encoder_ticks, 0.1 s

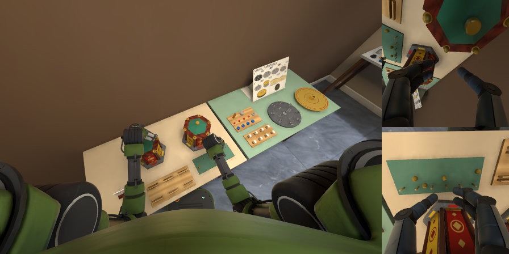R joints -18 -10 100 -36 -84 -98, 403 -176 933, -3 6 -100, -45 89 7, 28, tips 0 -23 146, 12 22 147, -12 22 147. L joints 1 -13 126 -17 -70 -122, 479 220 1099, 32 -27 -91, 64 77 0, 46, tips 0 32 146, 12 -31 146, -12 -31 147. Torso joints 834. Base. Head -3 60. Camera 99 -3 1823, 50 -3 -87, -5 -100 0
1847,1930,3189,1641,1088,937,28,0,-23,146,12,22,147,-12,22,147,2061,1898,3486,1858,1247,655,46,0,32,146,12,-31,146,-12,-31,147,834,0,0,2048,2013,2732

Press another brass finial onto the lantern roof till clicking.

1850,1929,3084,1636,1180,997,28,0,-23,146,12,22,147,-12,23,147,2061,1898,3486,1858,1248,655,46,0,32,146,12,-31,146,-12,-32,146,834,0,0,2048,2013,2732
